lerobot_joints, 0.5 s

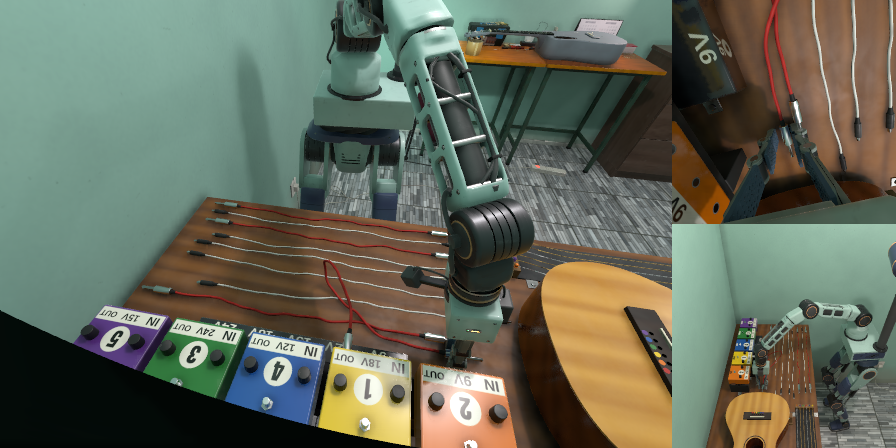R joints -8 67 15 62 -8 49 -65, 652 213 23, 2 14 -99, -99 11 -1, 24. Torso joints 396. Base. Camera 908 25 545, -72 -6 -69, -9 100 1
{"j1.pos": -8.3, "j2.pos": 66.9, "j3.pos": 14.9, "j4.pos": 61.6, "j5.pos": -8.4, "j6.pos": 49.4, "j7.pos": -64.6, "grip.pos": 17, "t1.pos": 396.4, "forward.pos": 0.0, "left.pos": 0.0, "turn_left.pos": 0.0}

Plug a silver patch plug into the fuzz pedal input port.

{"j1.pos": -8.4, "j2.pos": 67.5, "j3.pos": 14.8, "j4.pos": 61.3, "j5.pos": -8.5, "j6.pos": 49.2, "j7.pos": -64.6, "grip.pos": 0, "t1.pos": 395.9, "forward.pos": 0.1, "left.pos": 0.0, "turn_left.pos": 0.0}
